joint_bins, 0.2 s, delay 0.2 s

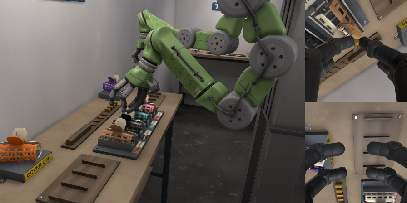R joints 29 11 68 31 125 142 -84, 524 -439 1032, 0 0 -100, -100 0 0, 26, tips 18 -21 131, 18 21 131, -18 20 130, -18 -20 130. L joints -17 -34 43 119 117 133 15, 411 159 1017, 43 12 -89, 51 78 35, 4, tips 18 10 147, 18 -10 146, -18 -40 147, -18 41 147. Torso joints 792. Base. Camera 127 899 1333, 23 -91 -35, -96 -26 4

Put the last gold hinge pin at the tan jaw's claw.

128 128 128 128 128 128 128 52 128 128 128 128 128 128 128 128 128 128 128 128 121 116 87 158 156 73 203 0 128 128 128 128 128 128 128 128 128 128 128 128 128 128 128 128
